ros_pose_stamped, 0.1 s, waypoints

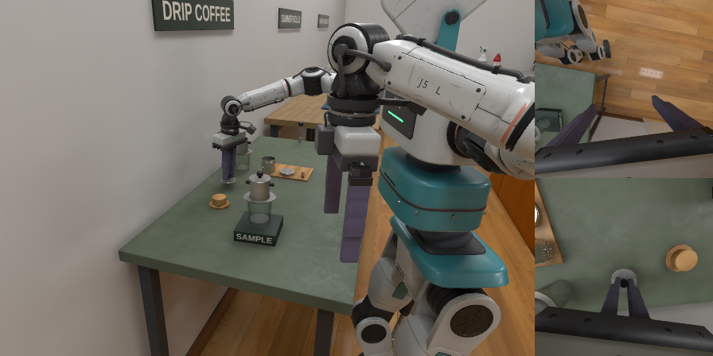R 581 -398 50, 7 -5 -100, 58 82 0, 16. L 340 345 278, 0 0 -100, 0 100 0, 128. Base. Camera 462 821 564, -2 -92 -40, -100 1 2
right_pose: {position: {x: 0.5811, y: -0.3979, z: 0.0495}, orientation: {x: 0.302, y: 0.952, z: -0.014, w: 0.040}}
right_gripper: {position: 0.0165}
left_pose: {position: {x: 0.3395, y: 0.3450, z: 0.2781}, orientation: {x: -0.001, y: -1.000, z: -0.001, w: 0.002}}
left_gripper: {position: 0.1280}
base: {forward: 0.0000, left: 0.0000, turn_left: 0.000}

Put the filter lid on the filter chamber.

right_pose: {position: {x: 0.5798, y: -0.4048, z: 0.0975}, orientation: {x: 0.302, y: 0.952, z: -0.014, w: 0.039}}
right_gripper: {position: 0.0097}
left_pose: {position: {x: 0.3395, y: 0.3441, z: 0.2783}, orientation: {x: 0.000, y: -1.000, z: 0.000, w: 0.000}}
